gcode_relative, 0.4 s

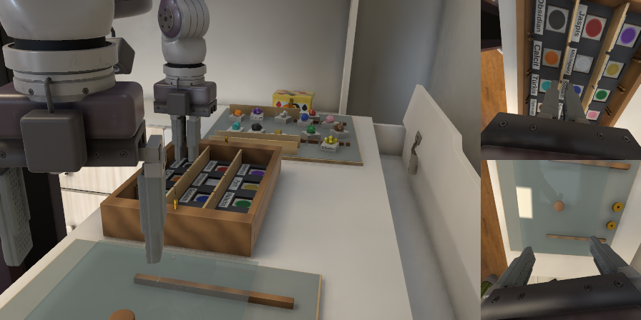R 341 -480 172, 0 0 -100, 96 27 0, 94. L 278 -60 88, 0 0 -100, 100 0 0, 13. Base. Camera 519 -747 361, -19 91 -37, 98 22 2

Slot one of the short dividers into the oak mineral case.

T2 G91 G1 X8.9 Y53.6 Z19.5 A0.0 B-0.2 C20.2 S13.2
